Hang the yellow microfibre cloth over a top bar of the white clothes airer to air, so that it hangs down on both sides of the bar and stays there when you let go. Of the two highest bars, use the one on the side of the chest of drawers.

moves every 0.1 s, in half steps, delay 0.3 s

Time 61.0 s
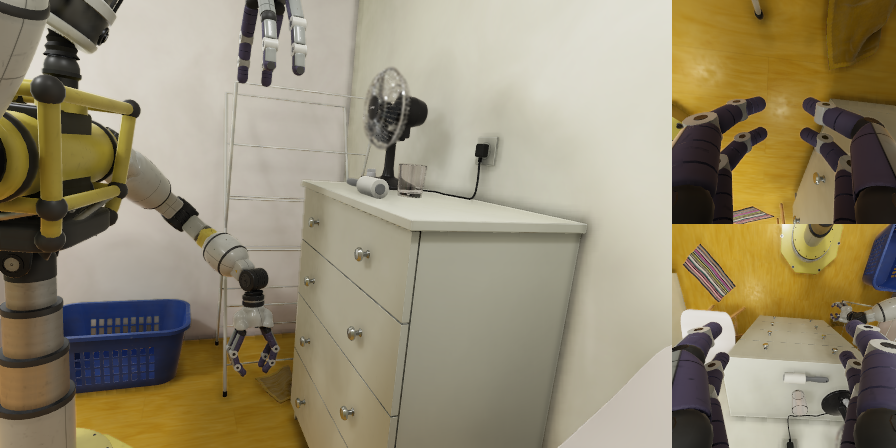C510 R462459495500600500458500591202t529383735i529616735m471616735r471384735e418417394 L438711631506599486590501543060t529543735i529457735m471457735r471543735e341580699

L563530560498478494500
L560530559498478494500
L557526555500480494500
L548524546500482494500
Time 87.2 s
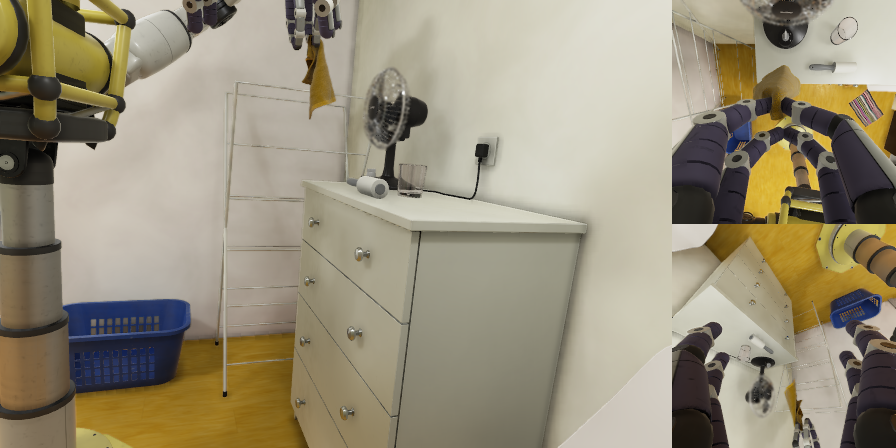C510 R467446447509588546402500519202t529383735i529616735m471616735r471384735e410425315 L473418597514599505533500406002t530502730i529475731m471491736r471509736e381379668

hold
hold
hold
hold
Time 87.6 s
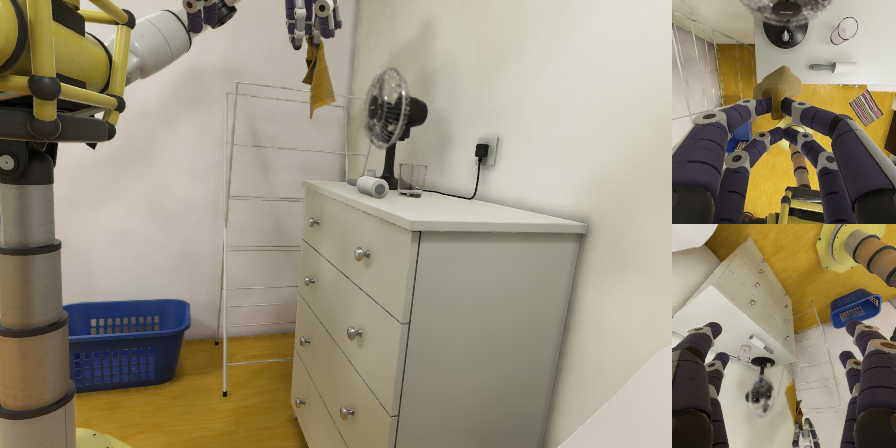C510 R467446447509588546402500519202t529383735i529616735m471616735r471384735e410425315 L473418597514599505533500406002t530502730i529475731m471491736r471509736e381379668

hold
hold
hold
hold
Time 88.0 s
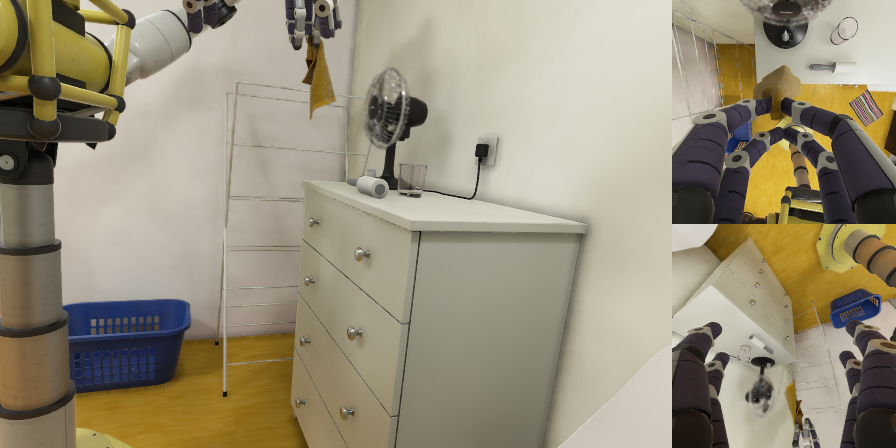C510 R467446447509588546402500519202t529383735i529616735m471616735r471384735e410425315 L473418597514599505533500406002t530502730i529475731m471491736r471509736e381379668

R496502508 L500502515499500503500
R493502517 L497504532
R489500531500502500500 L494508556497500505500e469498522
R486500542 L490510576497500505500e459496530
R480500550500502500500 L487510592496500508500e464514539
R477502560500502500500 L487514607498500507500e461516542
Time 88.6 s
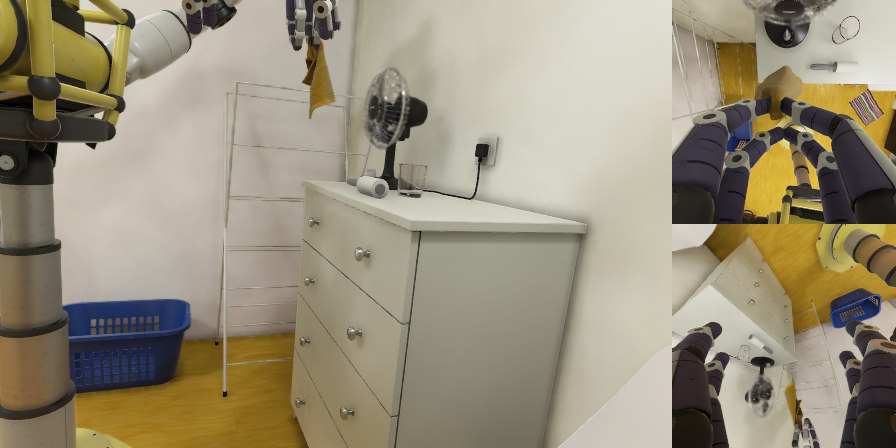C510 R466446448509588546402500519202t529383735i529616735m471616735r471384735e411424316 L473419600512599505533500406002t530502730i529475731m471491736r471509736e381380669

R475502568500504500500 L489518612499500509500e459510536
R473502573 L487512613499500509500e465514534
R469502575502502499500 L486512609499500509500e473520534
R471504576502504499500 L488516610499500509500e468508525
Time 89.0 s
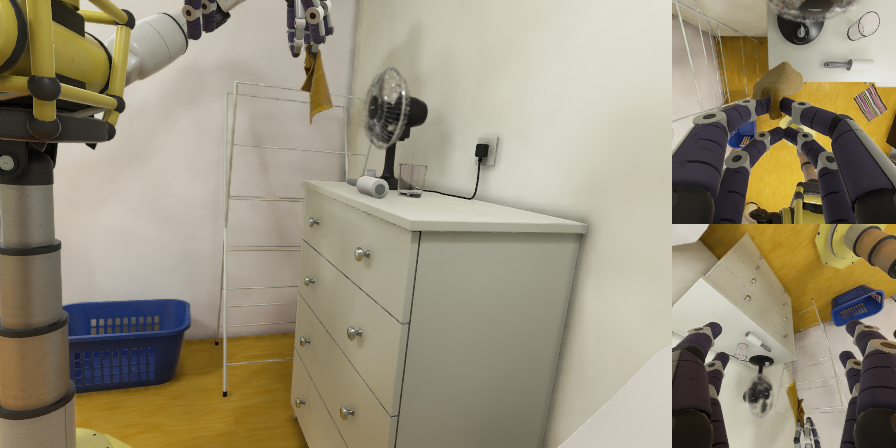C510 R463447458510588546402500521202t529383735i529616735m471616735r471384735e415421320 L470422618507600502533499406002t530502730i529475731m471491736r471509736e373382677

R471502576502504499500 L489516612499498509500e469506522
R471502574502502499500 L483512608498498507500e478516524
R471500576503502501500 L483510600497500505500e479526527
R471502576503502501500 L485512593494500502500e476530531
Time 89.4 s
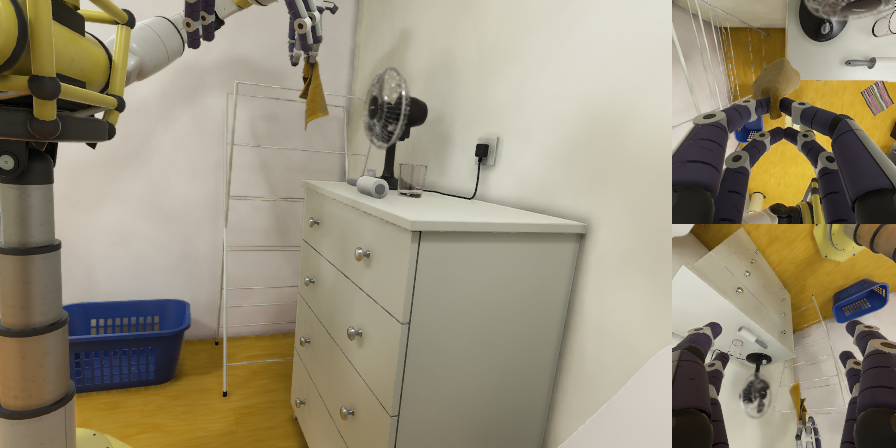C510 R458447472511589545403500524202t529383735i529616735m471616735r471384735e422414329 L467424639502600499533499406002t530502730i529475731m471491736r471509736e365385684

R472502578503504501500 L483510587491500499500e473532534
R471502576 L481506581486500496500e470538537
R469502575502502499500 L478504578485500492500e466538538
R471502576504502499500 L480506576483500493500e465536534
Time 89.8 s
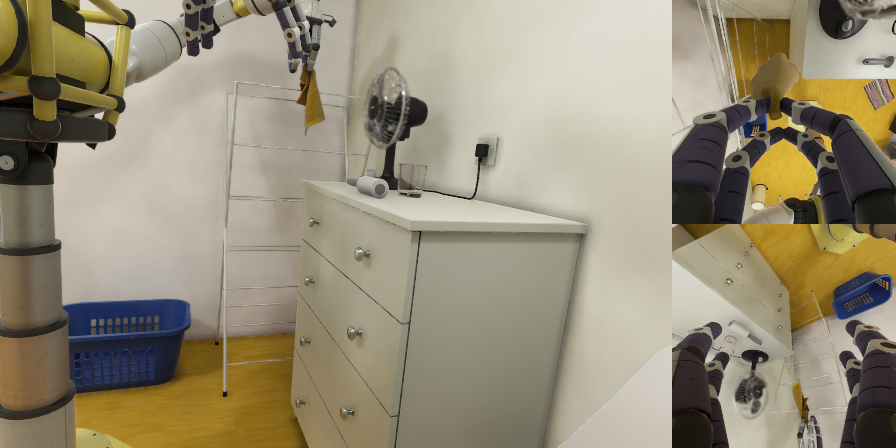C510 R451448490513589544404500527202t529383735i529616735m471616735r471384735e428407340 L464427663497600494533495406002t530502730i529475731m471491736r471509736e360390690

R471502576504504499500 L481504560483500493500
R471502574 L483502547481500493500
R471502574502502499500 L483504545481500493500
R471502576503504501500 L482506550481500493500
